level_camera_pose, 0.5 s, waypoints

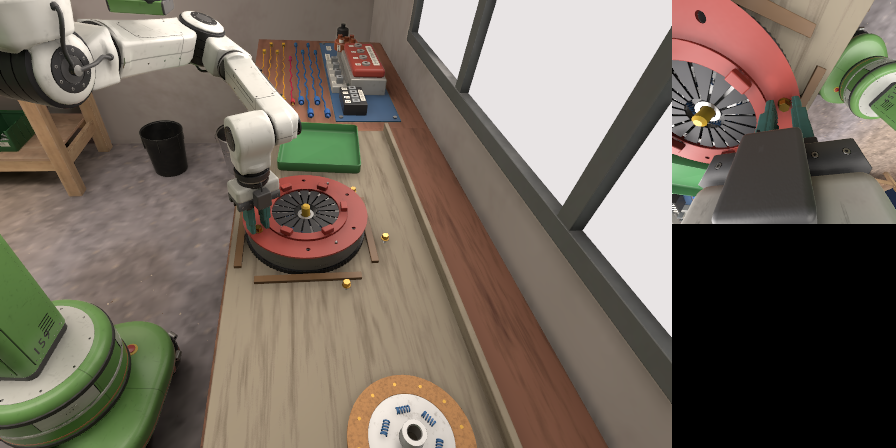R -141 582 620, 0 100 0, -80 0 -60, 23. Base. Camera 696, 4 68 73, 100 -6 0
R465645405500600500420500440023 B500500500

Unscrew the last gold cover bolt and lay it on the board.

R465646405500600500410500543023
